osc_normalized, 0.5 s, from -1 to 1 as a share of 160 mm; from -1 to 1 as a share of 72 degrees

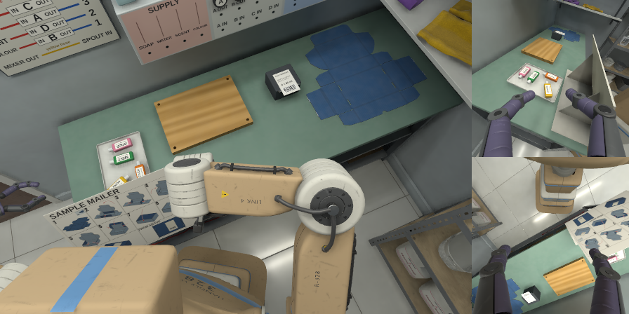R 280 -48 440, 0 0 -100, 0 100 0, 126, tips 0 -74 146, 0 74 147. L 277 551 248, 60 -64 -47, -61 -75 25, 50, tips 0 33 147, 0 -33 146. Base. Camera 124 -166 1173, 36 10 -93, 16 -99 -4

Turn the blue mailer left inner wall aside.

[0.001, -0.001, -0.002, 0.000, 0.000, 0.000, -1.00, 0.000, 0.000, 0.000, 0.000, 0.000, 0.000, 0.693, -0.566, 0.093, 0.124, 0.053, 0.021, 0.20, 0.000, 0.000, 0.000, 0.000, 0.000, 0.000, 0.000, 0.000, 0.000]
